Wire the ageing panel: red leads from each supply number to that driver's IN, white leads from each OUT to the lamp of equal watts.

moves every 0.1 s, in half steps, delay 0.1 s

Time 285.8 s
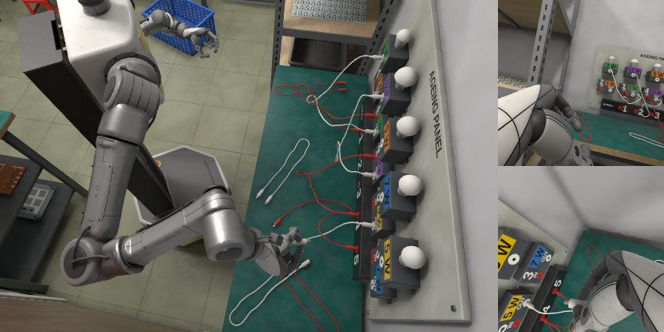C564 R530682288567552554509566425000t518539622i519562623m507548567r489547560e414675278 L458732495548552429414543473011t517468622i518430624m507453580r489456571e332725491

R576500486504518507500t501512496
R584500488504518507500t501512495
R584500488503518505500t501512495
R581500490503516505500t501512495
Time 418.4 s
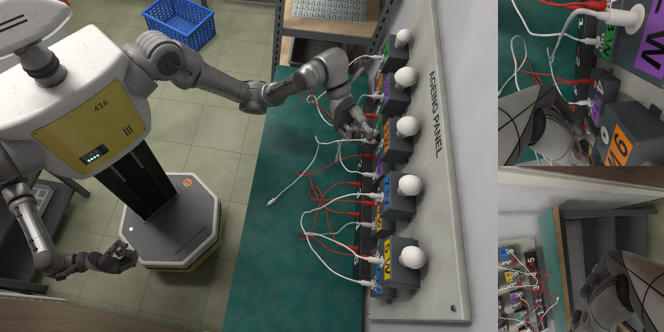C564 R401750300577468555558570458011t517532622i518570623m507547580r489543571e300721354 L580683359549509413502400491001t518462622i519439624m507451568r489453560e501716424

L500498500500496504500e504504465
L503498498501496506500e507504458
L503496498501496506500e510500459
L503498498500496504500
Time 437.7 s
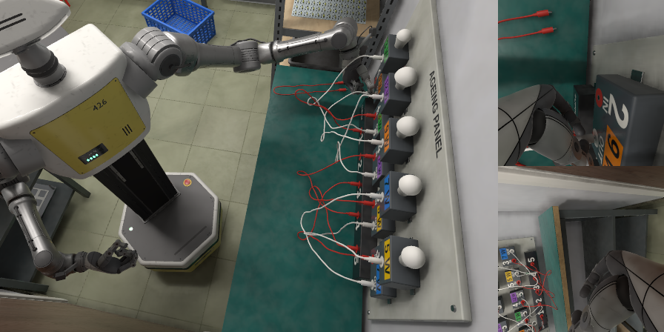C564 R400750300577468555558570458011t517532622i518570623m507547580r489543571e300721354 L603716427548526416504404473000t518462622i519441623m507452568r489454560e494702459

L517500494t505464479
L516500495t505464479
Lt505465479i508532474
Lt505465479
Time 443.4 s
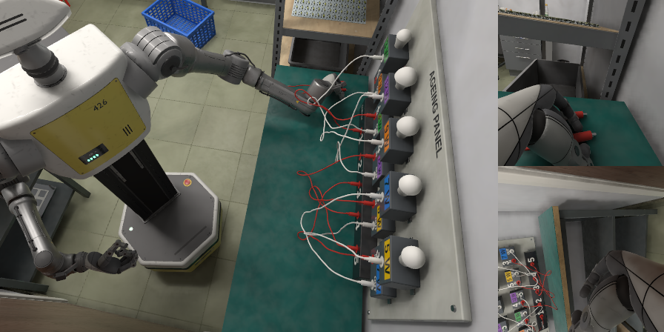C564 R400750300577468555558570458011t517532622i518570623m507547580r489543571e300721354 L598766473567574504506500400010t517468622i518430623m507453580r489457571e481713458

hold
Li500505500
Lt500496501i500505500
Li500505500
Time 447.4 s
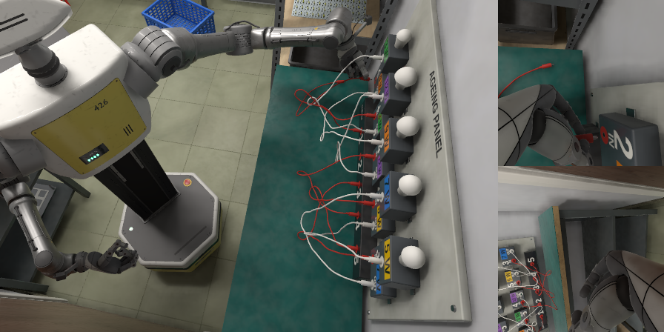C564 R400750300577468555558570458011t517532622i518570623m507547580r489543571e300721354 L602716444552546428492418443000t518462622i519439624m507452568r489453560e487694472

hold
L501498497501498502500
L503498498500496504500
L505498497500494504500
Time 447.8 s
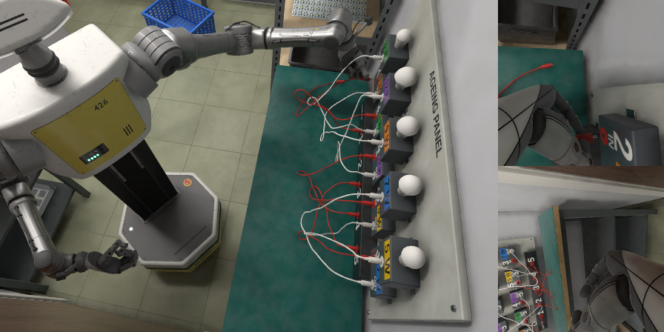C564 R400750300577468555558570458011t517532622i518570623m507547580r489543571e300721354 L603717444552547428494418443001t518462622i519438623m507452568r489453560e488693471

L507498496500496504500
L508498497502498503500
L508498497
L507498496
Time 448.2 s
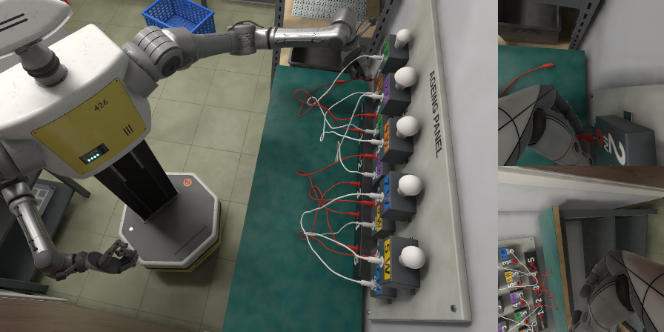C564 R400750300577468555558570458011t517532622i518570623m507547580r489543571e300721354 L605717444552548430498419442001t518462622i519438623m507452568r489453560e490692470

L505498497
hold
Lt500493498i501507497
Lt501492498i502508497
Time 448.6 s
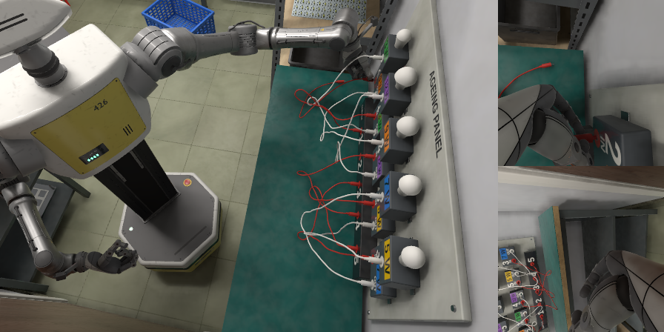C564 R400750300577468555558570458011t517532622i518570623m507547580r489543571e300721354 L606717444552548430498419442001t518462622i519438623m507452568r489453560e492692469

Lt501491497i502509496
Lt501486495i502513493m500500501r500501501
Lt503476489i505523485m500500502r500501502
Lt505466481i508532476
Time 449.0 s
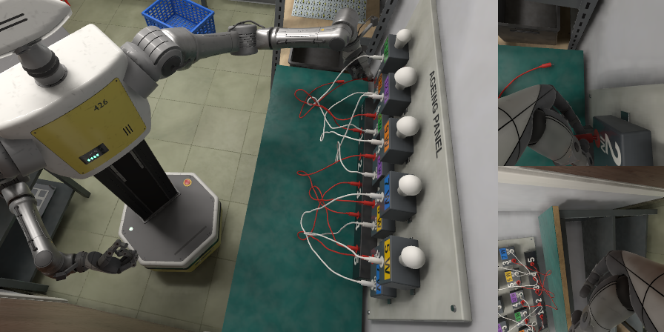C564 R400750300577468555558570458011t517532622i518570623m507547580r489543571e300721354 L606717444552548430498419442000t518461622i519439623m507452568r489454561e492692469

L502498499t505465480i508531476m500499500r500499500
Lt505465480m500500499
L508498497t505465480
L512498497t505465480m500500499r500500499
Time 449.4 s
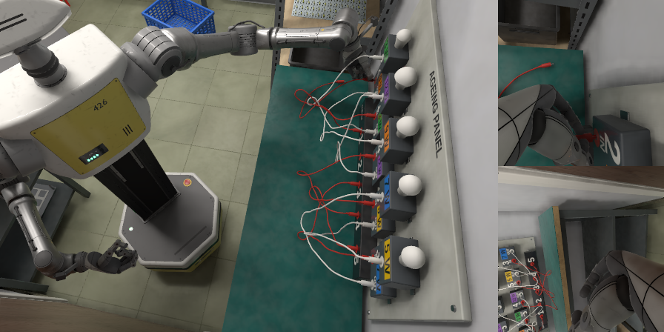C564 R400750300577468555558570458011t517532622i518570623m507547580r489543571e300721354 L606717443552548430497419442000t518461622i519440623m507452568r489453561e492692469

L517498497t505465480
L520500497t505465480
L520500497t505465480
L517500497t505465480
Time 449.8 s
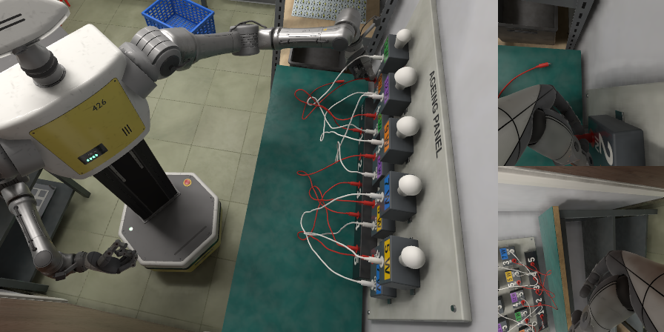C564 R400750300577468555558570458011t517532622i518570623m507547580r489543571e300721354 L608717443552548430497419442000t518461622i519440623m507451568r489453560e494691468

L515500498t505465480
Lt505465480
Lt505465480
Lt505465480
Lt503473486i506525483
L513500499t501490497i502510496
L511500498t500501500i500500501
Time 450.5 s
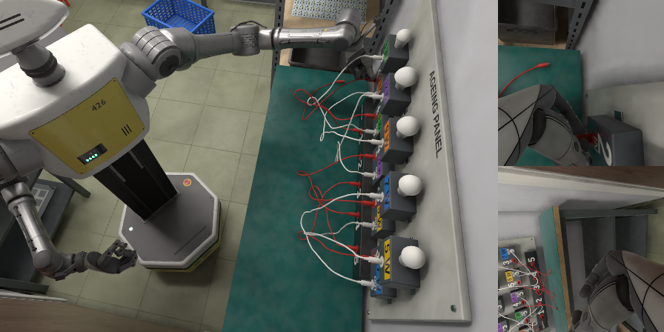C564 R400750300577468555558570458011t517532622i518570623m507547580r489543571e300721354 L608717443552548430497419442000t518461622i519440623m507451568r489453560e494691468

L508500497i500499500
L498500497t500501500
L488496500i500498500
L480492505t499502500i499496500
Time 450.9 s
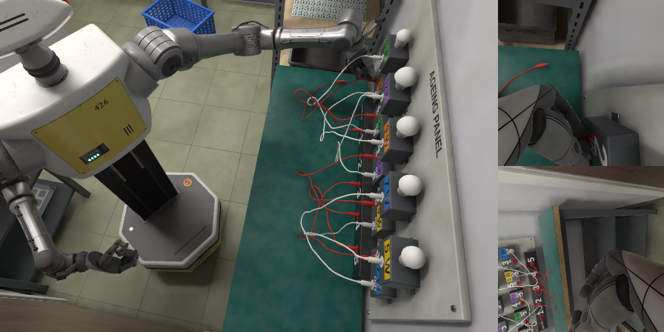C564 R401750301577469555558570458011t517532622i518570623m507547580r489543571e300721354 L609717443553548430497419442002t517463622i519438623m507451568r489453560e495691468

L468486517502500499500t499506500i499492500m500501504r500501503
L457482533506500499500t499505500m500502507r500503506
L443478549515498498500m500502508r500503507
L434474560524496497500i500499501m500501508r500502507e439486550
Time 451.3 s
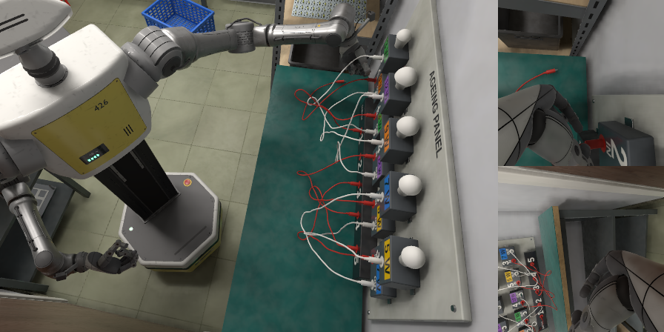C564 R401750300577468555558570458011t517532622i518570623m507547580r489543571e300721354 L600714451554552434497422437010t517468622i518431623m507453574r489456566e486691474

L427472564533494496500r500501505
L423474566536494497500m500499504
L432490561537494496500r500500502
L445512553537494496500
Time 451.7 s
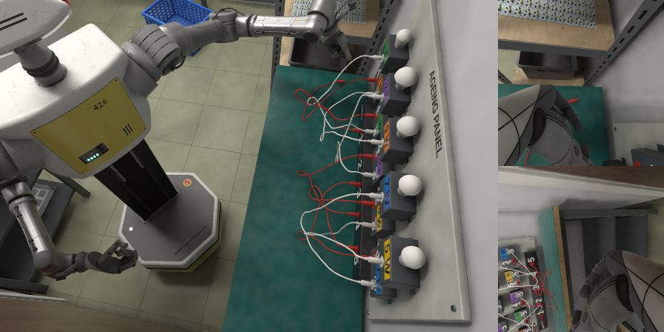C564 R400750300577468555558570458011t517532622i518570623m507547580r489543571e300721354 L586709464558564449498438421010t517468622i518430624m507453579r489457570e475689482

L471546537537494496500
L492578521537494496500e479520497
L503598512537494496500e492530486
L507604512536494494500e499542475
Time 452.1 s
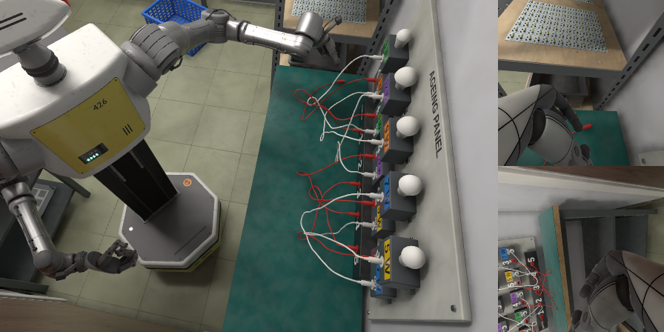C564 R400750300577468555558570458011t517532622i518570623m507547580r489543571e300721354 L581725473562574474501466406011t517468622i518430624m507453580r489457571e466692484

L510604513536494494500e506546468
L511600517535494495500e511544465
L513592529530494495500e514540466
L518578541526496496500e516532469
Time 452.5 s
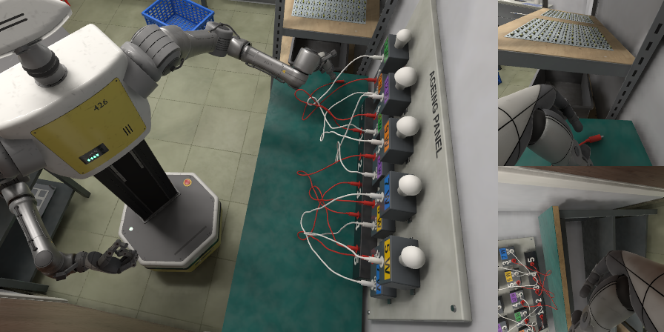C564 R400750300577468555558570458011t517532622i518570623m507547580r489543571e300721354 L584747479565576496504491400011t517468622i518431624m507453580r489457571e468701477

L513556537518496496500e514520477
L509534525510498496500
L504514514
L500502504502498499500
